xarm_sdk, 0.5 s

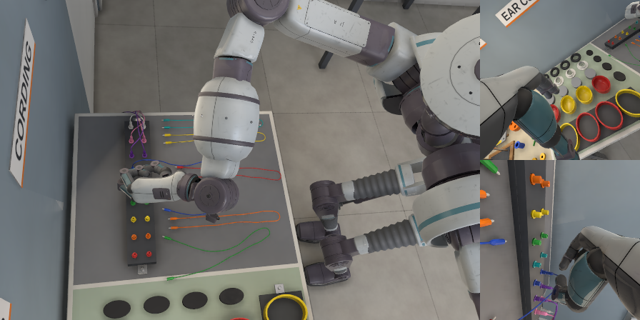R 824 -42 72, 31 -81 -50, 94 33 3, 2, tips 24 42 133, 27 74 135, 8 54 93. L 435 518 253, 0 0 -100, -100 0 0, 119, tips 21 14 152, 30 -130 154, 6 -130 154. Base. Camera 805 437 1068, -22 -44 -87, -98 11 19
right.set_servo_cartesian([824.2, -41.7, 71.9, 176.1, 59.9, 106.2])
right.set_gripper_position(16)
right.move_thumb(24.2, 41.7, 133.2)
right.move_index(26.7, 74.4, 135.2)
right.move_middle(8.4, 54.2, 92.5)
left.set_servo_cartesian([434.6, 517.9, 252.7, -180.0, 0.0, -90.0])
left.set_gripper_position(850)
left.move_thumb(21.4, 13.6, 151.9)
left.move_index(29.9, -129.6, 153.6)
left.move_middle(5.8, -130.1, 154.5)
base.move(0.0, 0.0, 0.0)

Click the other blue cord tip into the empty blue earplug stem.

right.set_servo_cartesian([776.6, -15.7, 67.6, 178.3, 30.8, 76.3])
right.set_gripper_position(15)
right.move_thumb(24.5, 40.9, 133.2)
right.move_index(26.7, 74.6, 135.2)
right.move_middle(8.0, 54.3, 92.7)
left.set_servo_cartesian([435.1, 517.8, 252.4, -180.0, 0.0, -90.0])
base.move(0.0, -0.1, 0.0)
